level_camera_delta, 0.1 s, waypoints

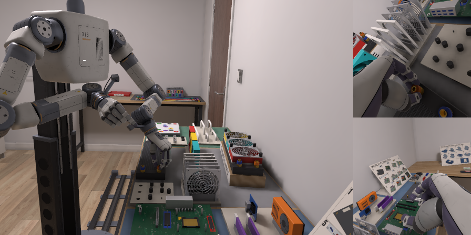R -135 217 839, 79 60 -15, 8 -33 -94, 19, tips 15 23 124, 15 70 125, 7 43 74, -10 40 66, -22 39 60. L -56 440 1019, -2 100 -2, -89 -1 46, 11, tips 16 -32 124, 24 -58 126, 7 -59 125, -10 -43 56, -22 -42 51. Base. Camera 1299, 1 22 97, 100 -3 0

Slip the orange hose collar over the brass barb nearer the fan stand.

R500500500500500500501t500500500i500500500m500500500r500500500l500500500 L499504500500500500489t501494498i499503499m500502499r500500500l500500500 B500500500
